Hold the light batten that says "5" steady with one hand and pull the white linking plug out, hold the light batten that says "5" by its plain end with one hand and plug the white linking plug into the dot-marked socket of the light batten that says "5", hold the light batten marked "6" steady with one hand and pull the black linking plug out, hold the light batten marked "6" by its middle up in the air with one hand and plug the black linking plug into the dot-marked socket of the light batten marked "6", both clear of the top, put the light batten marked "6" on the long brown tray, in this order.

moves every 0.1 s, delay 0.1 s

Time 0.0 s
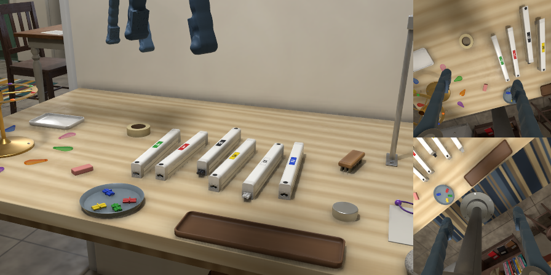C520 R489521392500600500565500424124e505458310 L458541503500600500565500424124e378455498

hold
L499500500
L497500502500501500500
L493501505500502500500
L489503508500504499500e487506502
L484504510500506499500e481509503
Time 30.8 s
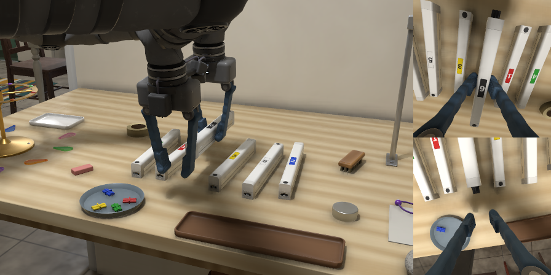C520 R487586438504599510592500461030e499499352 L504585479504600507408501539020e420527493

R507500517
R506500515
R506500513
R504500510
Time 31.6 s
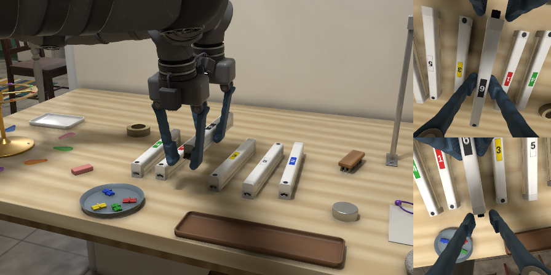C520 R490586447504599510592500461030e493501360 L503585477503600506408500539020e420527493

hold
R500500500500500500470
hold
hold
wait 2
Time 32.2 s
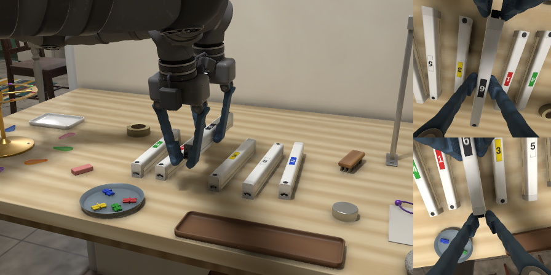C520 R491586447504599510592500461014e493501360 L503585477503600506408500539020e420527493

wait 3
R500500499
R499500497
R498500495
R497500493
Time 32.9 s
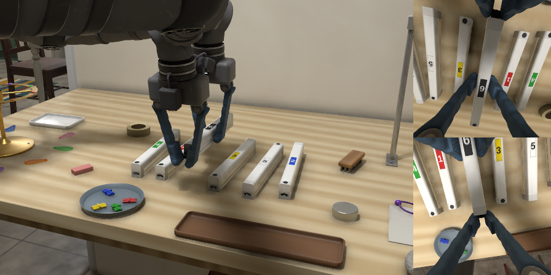C520 R490586447505599510592500461010e493501359 L503585476503600506408500539020e420527492

R496500492
R496500491
R495500490
R495500489
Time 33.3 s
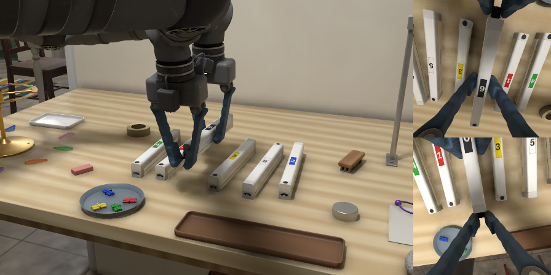C520 R489586445505599510592500461010e495500358 L503585476503600506408500539020e420527492

R496500490
R497500492
R498500495
R499500497
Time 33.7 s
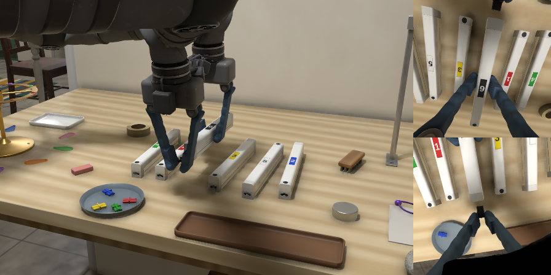C520 R488586442505599510592500461010e497500355 L503585477503600506408500539020e420527493

hold
hold
hold
R495499497500503500500 L499499496500496500500
R490497494500506500500 L499498492500491500500
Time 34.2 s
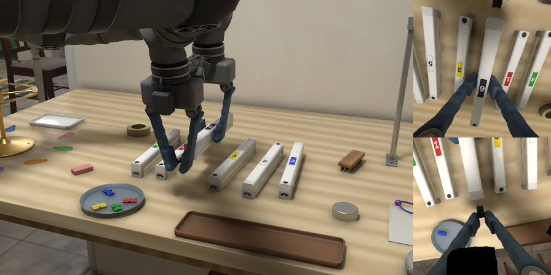C520 R488586441504599510592500461010e497499355 L503585477503600506408500539020e420527493

R483496490500510500500 L497497486500486500500
R478495487499513501500 L496496483500482500500
R475495486499515501500e503499496 L496495480500479500500
R473494487500517501500 L496494478500477500500
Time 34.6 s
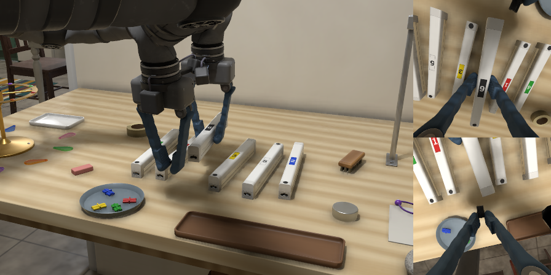C520 R483585438505599510588500452010e498498353 L502584473502600507403500526020e421526493

R473495488500517500500 L496494478500476501500
R473495489500517500500 L495494477499476501500
R474495491499517500500 L495494478499476500500e507494498
R475494492499517500500 L495494478499476500500e507495498
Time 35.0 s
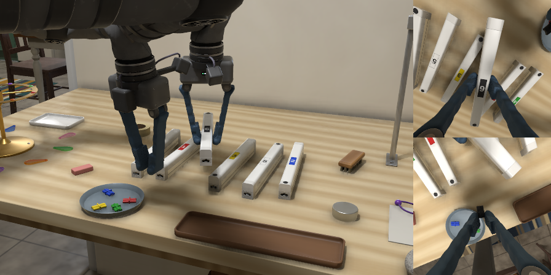C520 R475583434507599509577500436010e498498353 L501582466500600507400500499020e424523492

R477494494500517500500 L495494478500476500500
R478494495500517500500 L495494478500476501500
R480495497500517501500 L495495477500476500500
R481495498500517501500 L496495477500476500500
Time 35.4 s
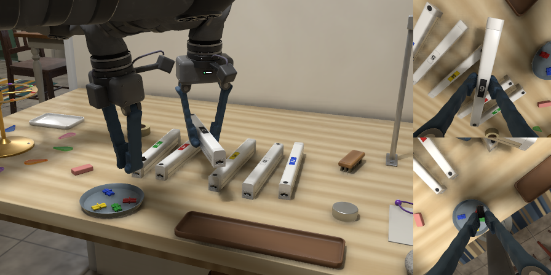C520 R466581432509599507563500422010e497497355 L499580458498600507404500471020e426521492

R483495499500517500500 L495495477500476500500
R484495500500517500500 L496494477500476500500
R486494501499517500500e493503509 L495494478499476500500
R488494502500517500500 L496494478499476500500
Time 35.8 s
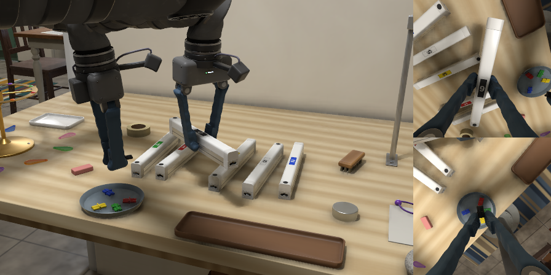C520 R461579431509599505548500412010e495497357 L498579452497600506414500449020e429518491

R491495502500518500500 L495494477499476501500
R492495502500517500500 L496494477500476501500
R495495502500517500500 L495494477500476501500
R497494502500517500500 L496494477500476500500
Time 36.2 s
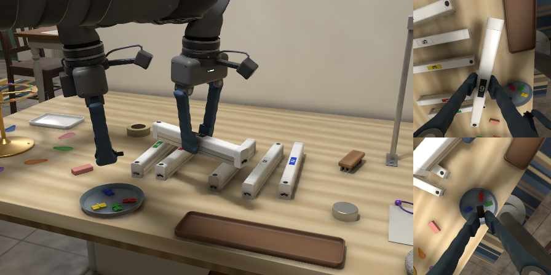C520 R457577432510599503527500404010e493498360 L496577443495600505434500425020e432514490

R499494502500517500500 L495495477499476500500
R500495502500517500500 L495495478499476500500
R501495501500516500500 L496495480499478500500e507493496
R502496501500515500500 L496495481500480500500e507494495
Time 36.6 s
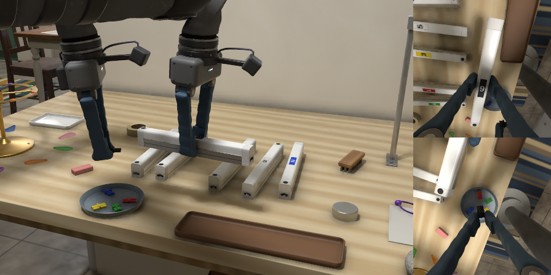C520 R456575433510599501507500400010e492498361 L494575435494600503458500409020e435510488

R503496500500513500500 L497496483500483500500
R503497500500510500500 L497496486500485500500
R502497499500508500500 L498497490500489500500
R502498499500506500500 L498498493500492500500
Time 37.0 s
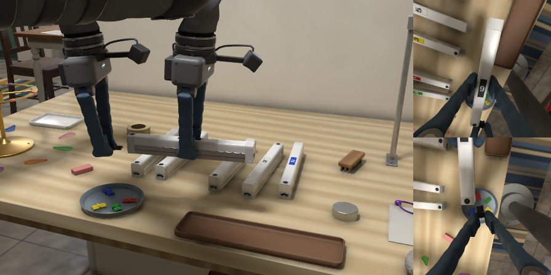C520 R457574433510599499493500400010e492498362 L493574430493600502476500403020e437508487

L499499495500495500500
hold
hold
hold
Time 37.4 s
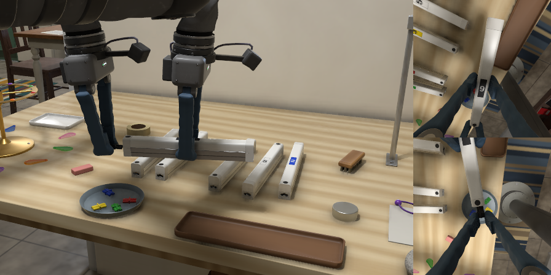C520 R457573433510599499486500401010e492498362 L493573428493600501486500401020e438507486

hold
R500502500500500499500
R500503500
R501503499
hold
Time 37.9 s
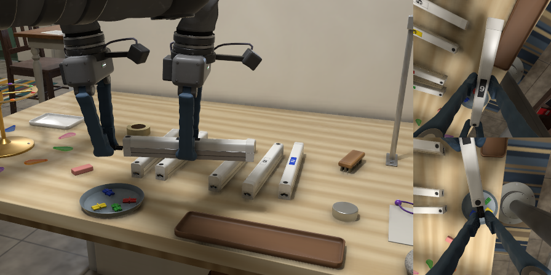C520 R457574433511599499486500401010e492498362 L493573427493600501486500401020e438507486

R503500499
R503500500
R505500500
R505500499
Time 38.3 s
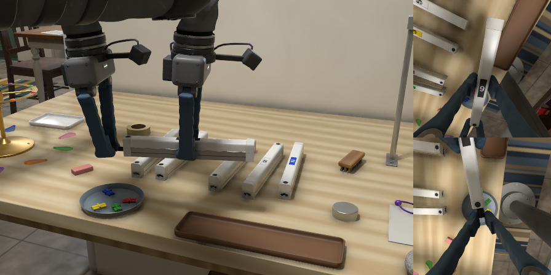C520 R458574432511599499486500401010e492498361 L493573427493600501486500401020e438507486

hold
hold
R501500500
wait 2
R504500499
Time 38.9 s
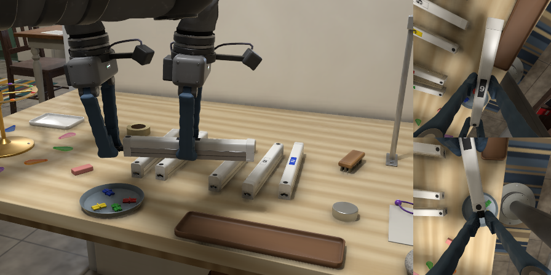C520 R459574432511599499486500401010e492498361 L493573427493600501486500401020e438507486

R508500499
R511500498
R512500498
R513500498e504502495
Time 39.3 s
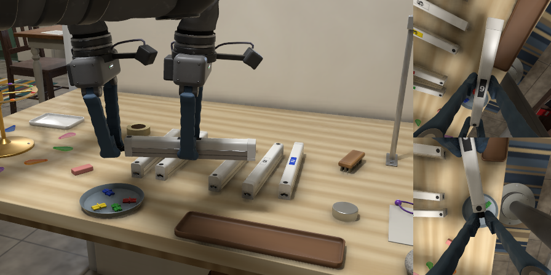C520 R461574432510599499487500401010e493498360 L493573427494600501487500401020e438507486

R513500499e503502496
R512500499
R508500499
R504500500
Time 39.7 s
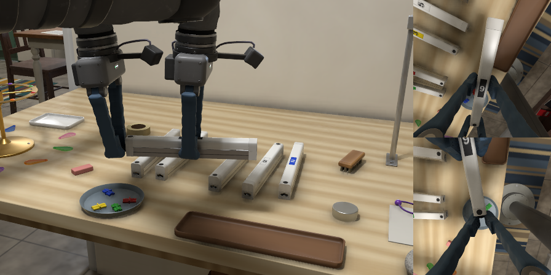C520 R462574432510599499487500401010e494498359 L494572427494600501487500401020e439507486

R499500500
R495500501
R493500501
R494500501
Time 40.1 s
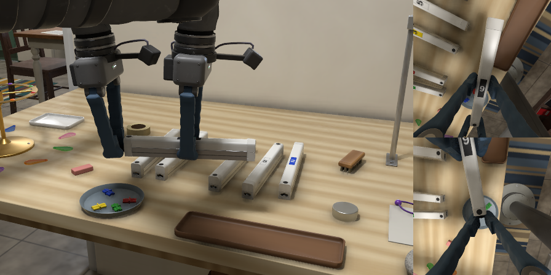C520 R461574432511599499486500401010e493498360 L493573427493600501486500401020e438507486

hold
hold
hold
R497499500500500500516
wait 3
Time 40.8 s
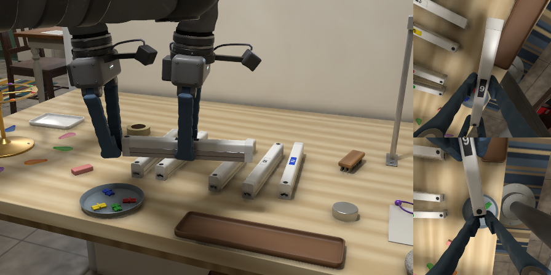C520 R461574432511599499486500401010e493498360 L492573427492600501486500401020e438507486

hold
hold
R498500501
R493501501
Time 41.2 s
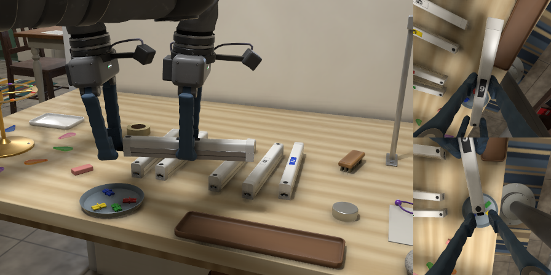C520 R460574432511599499486500401026e493498361 L493573428493600501486500401020e438507486

R487500500 L502501499
R481498497 L506504495500501500500
R480495489500499501500 L515509488500503500500
R485495479 L525516479500506500500
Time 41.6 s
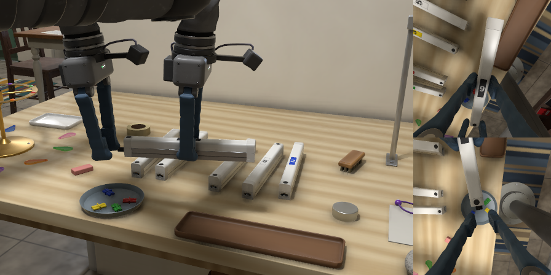C520 R457574432511599498486500401026e492498362 L493573427493600501486500401020e439507486

R491496468e514501483 L535522472500508500500
R494496462e517502478 L540525467500509499500
R495496461 L542525465500509499500
R496496462 L540525466500509499500
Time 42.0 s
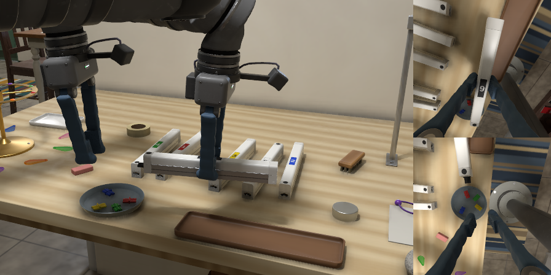C520 R452573423511599499486500401026e495498358 L503580419492600501478500402020e448512476

R497497466 L537523469500508499500
R497498470 L532521474500507498500
R497498475 L527517478500506498500
R498498479 L522514482500505499500
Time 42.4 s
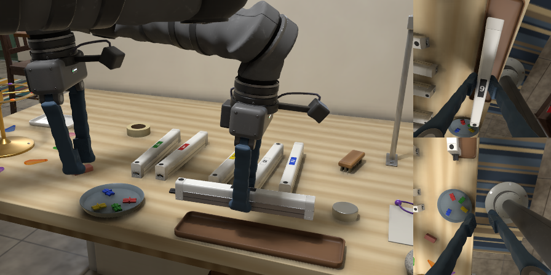C520 R451571412510599499487501401026e500497350 L516588408492600502469499405020e457518461

R498499485 L516510487
R499499491 L509505493500502499500
L504502498
hold
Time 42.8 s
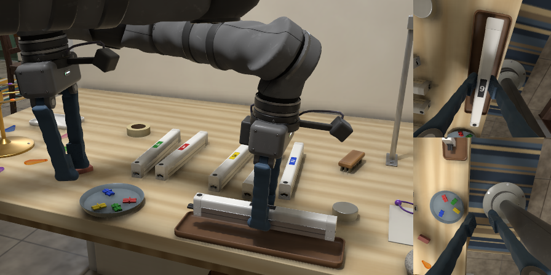C520 R450571406510599499486500401026e502497347 L521591403493600502465500406020e460520453

hold
hold
L500506500
L500511499
L499515499
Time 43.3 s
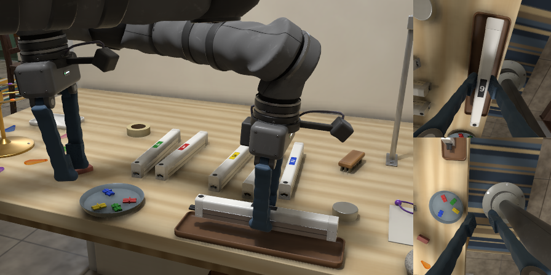C520 R450571405510599499486500401026e502497347 L522592403494600502464500407020e460521453

L500514500
L500512501
L500509500
hold
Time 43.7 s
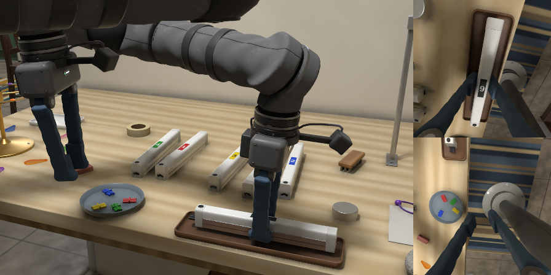C520 R450571405510599499486500401026e502497347 L522597403493600502464500407020e460523452

L500502500
hold
hold
L500501500500500499510
L500500500500500499507
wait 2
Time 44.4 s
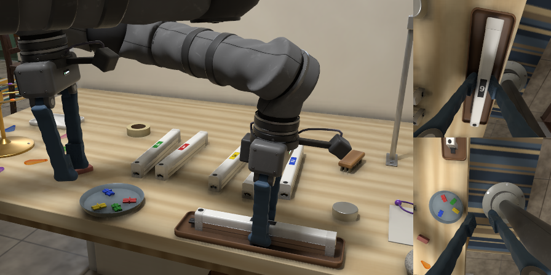C520 R450571405510599499486500401026e502497347 L522598403493600503464500407020e460524451

hold
hold
L500495500
L500485500
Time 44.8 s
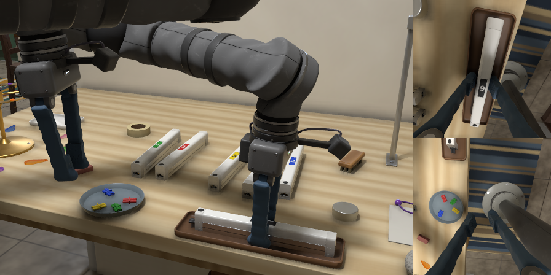C520 R450571405510599499486500401026e502497347 L522598403494600502464500407027e460524452

L501472500
L501460500
L500453500e504475506
L500453500
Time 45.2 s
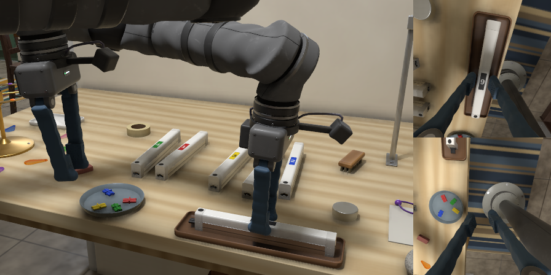C520 R450571405510599499486500401026e502497347 L522591403494600502464500407027e460520453

L500463500
L500478500
hold
hold
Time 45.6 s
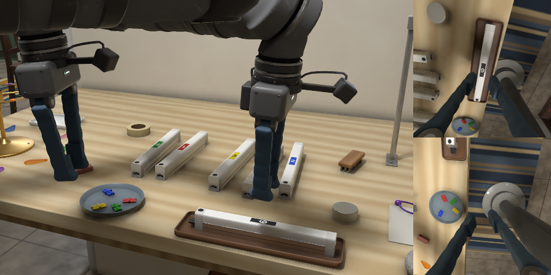C520 R450571405510599499486500401026e502497347 L522577403494600502464500407027e461512455

hold
hold
hold
hold
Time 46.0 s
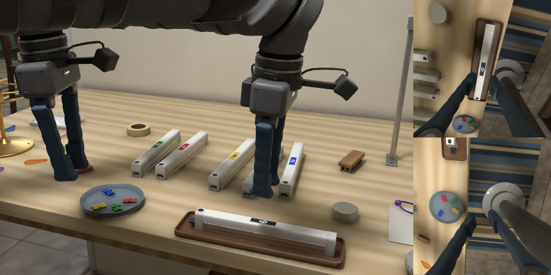C520 R450571405510599499486500401026e502497347 L522577403494600502464500407027e461512455

hold
hold
hold
hold
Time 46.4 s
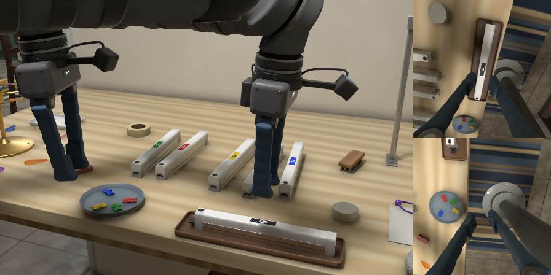C520 R450571405510599499486500401026e502497347 L522577403494600502464500407027e462512455

done
